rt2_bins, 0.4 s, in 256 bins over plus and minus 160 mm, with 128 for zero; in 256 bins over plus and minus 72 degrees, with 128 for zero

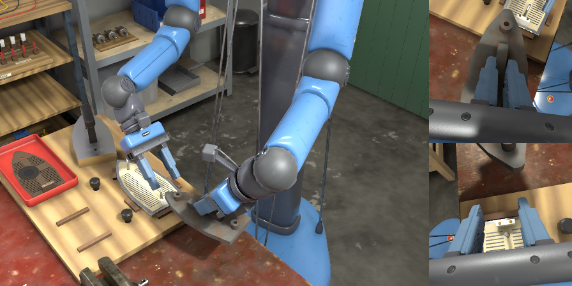R 466 -12 882, 20 68 -71, 96 -29 -1, 45. L 514 132 915, -3 -68 -73, -100 3 1, 14. Base. Camera 1129 570 1623, -67 -45 -59, -55 84 -1

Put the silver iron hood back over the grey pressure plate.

0 124 114 132 128 128 124 133 128 128 128 128 128 128 254 128 128 128
